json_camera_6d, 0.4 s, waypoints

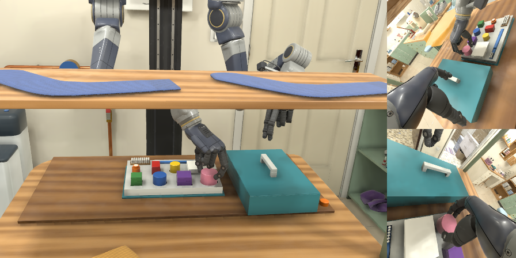R 46 118 1029, -3 94 34, 83 21 -51, 41, tips 16 17 125, 24 72 126, 6 72 125, -10 43 56, -22 41 51. L 244 1 1123, -4 93 36, 48 -30 83, 96, tips 15 12 123, 24 -104 125, 6 -106 125, -10 -40 66, -21 -39 60. Base. Camera 541, 4 -93 -35
{"right": {"position": [0.046, 0.118, 1.029], "rotation": [0.550, -0.266, 0.791, 0.834, 0.213, -0.509], "gripper": 0.041, "thumb": [0.016, 0.017, 0.125], "index": [0.024, 0.072, 0.126], "middle": [0.006, 0.072, 0.125], "ring": [-0.010, 0.043, 0.056], "little": [-0.022, 0.041, 0.051]}, "left": {"position": [0.244, 0.001, 1.123], "rotation": [-0.877, -0.201, 0.436, 0.478, -0.295, 0.827], "gripper": 0.096, "thumb": [0.015, 0.012, 0.123], "index": [0.024, -0.104, 0.125], "middle": [0.006, -0.106, 0.125], "ring": [-0.010, -0.040, 0.066], "little": [-0.021, -0.039, 0.060]}, "base": [0.000, 0.000, 0.000]}

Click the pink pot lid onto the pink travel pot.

{"right": {"position": [0.046, 0.119, 1.031], "rotation": [0.550, -0.266, 0.791, 0.834, 0.213, -0.509], "gripper": 0.026, "thumb": [0.016, 0.027, 0.124], "index": [0.023, 0.068, 0.125], "middle": [0.006, 0.068, 0.124], "ring": [-0.010, 0.043, 0.056], "little": [-0.022, 0.041, 0.051]}, "left": {"position": [0.248, 0.003, 1.118], "rotation": [-0.881, -0.199, 0.428, 0.471, -0.297, 0.831], "gripper": 0.091, "thumb": [0.015, 0.001, 0.124], "index": [0.024, -0.096, 0.126], "middle": [0.006, -0.098, 0.125], "ring": [-0.010, -0.040, 0.065], "little": [-0.021, -0.039, 0.060]}, "base": [0.000, 0.000, 0.000]}
